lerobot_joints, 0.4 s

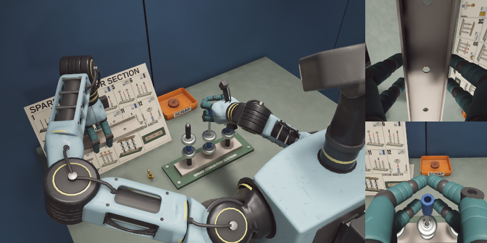R joints 36 3 -55 123 -19 -99 136, 497 18 247, 90 7 -44, 7 -100 0, 0, tips 19 -5 131, 19 8 131, -19 16 131, -19 -13 131. L joints 126 60 -114 86 -73 98 29, 495 364 276, 0 0 -100, 100 9 0, 50, tips 18 33 131, 19 -33 131, -19 -33 131, -19 33 131. Torso joints 724. Base. Camera -211 439 941, 67 -31 -68, -45 -89 -4
{"right_j1.pos": 35.8, "right_j2.pos": 3.0, "right_j3.pos": -54.9, "right_j4.pos": 122.7, "right_j5.pos": -19.0, "right_j6.pos": -99.5, "right_j7.pos": 136.0, "right_grip.pos": 0, "right_thumb_x.pos": 18.6, "right_thumb_y.pos": -4.7, "right_thumb_z.pos": 130.7, "right_index_x.pos": 18.6, "right_index_y.pos": 8.4, "right_index_z.pos": 130.6, "right_middle_x.pos": -18.6, "right_middle_y.pos": 16.2, "right_middle_z.pos": 131.2, "right_ring_x.pos": -18.6, "right_ring_y.pos": -12.5, "right_ring_z.pos": 130.9, "left_j1.pos": 125.7, "left_j2.pos": 59.8, "left_j3.pos": -114.2, "left_j4.pos": 86.5, "left_j5.pos": -73.3, "left_j6.pos": 98.3, "left_j7.pos": 29.4, "left_grip.pos": 44, "left_thumb_x.pos": 18.0, "left_thumb_y.pos": 33.1, "left_thumb_z.pos": 130.8, "left_index_x.pos": 18.6, "left_index_y.pos": -32.7, "left_index_z.pos": 130.7, "left_middle_x.pos": -18.6, "left_middle_y.pos": -32.9, "left_middle_z.pos": 130.6, "left_ring_x.pos": -18.6, "left_ring_y.pos": 33.0, "left_ring_z.pos": 130.9, "t1.pos": 724.2, "forward.pos": 0.0, "left.pos": 0.0, "turn_left.pos": 0.0}

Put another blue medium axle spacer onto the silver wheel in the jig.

{"right_j1.pos": 33.9, "right_j2.pos": 4.4, "right_j3.pos": -56.0, "right_j4.pos": 122.5, "right_j5.pos": -20.2, "right_j6.pos": -97.3, "right_j7.pos": 137.5, "right_grip.pos": 0, "right_thumb_x.pos": 18.6, "right_thumb_y.pos": -2.6, "right_thumb_z.pos": 129.8, "right_index_x.pos": 18.6, "right_index_y.pos": 5.3, "right_index_z.pos": 129.4, "right_middle_x.pos": -18.6, "right_middle_y.pos": 10.5, "right_middle_z.pos": 129.2, "right_ring_x.pos": -18.6, "right_ring_y.pos": -6.9, "right_ring_z.pos": 129.4, "left_j1.pos": 125.9, "left_j2.pos": 59.8, "left_j3.pos": -114.2, "left_j4.pos": 86.5, "left_j5.pos": -73.2, "left_j6.pos": 98.5, "left_j7.pos": 29.4, "left_grip.pos": 31, "left_thumb_x.pos": 17.7, "left_thumb_y.pos": 13.9, "left_thumb_z.pos": 126.8, "left_index_x.pos": 19.6, "left_index_y.pos": -1.8, "left_index_z.pos": 120.7, "left_middle_x.pos": -17.6, "left_middle_y.pos": -1.9, "left_middle_z.pos": 120.6, "left_ring_x.pos": -17.6, "left_ring_y.pos": 3.0, "left_ring_z.pos": 121.9, "t1.pos": 724.3, "forward.pos": 0.1, "left.pos": 0.1, "turn_left.pos": 0.0}
